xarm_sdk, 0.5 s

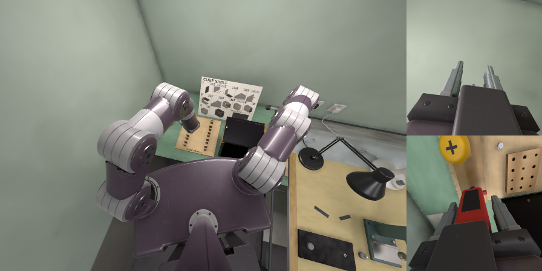R 397 -560 973, 1 -1 -100, -91 41 -1, 64. L 526 97 1243, 85 52 0, 1 0 -100, 42. Base. Camera 3 -15 1847, 41 -7 -91, -18 -98 0
right.set_servo_cartesian([397.4, -560.0, 972.8, -179.5, -0.2, -114.0])
right.set_gripper_position(582)
left.set_servo_cartesian([525.9, 96.9, 1242.5, -89.8, -0.2, -58.6])
left.set_gripper_position(383)
base.move(0.0, 0.0, 0.0)

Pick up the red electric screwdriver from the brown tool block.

right.set_servo_cartesian([397.2, -560.5, 972.9, -179.4, -0.3, -114.0])
right.set_gripper_position(328)
left.set_servo_cartesian([525.9, 97.1, 1242.5, -89.8, -0.2, -58.5])
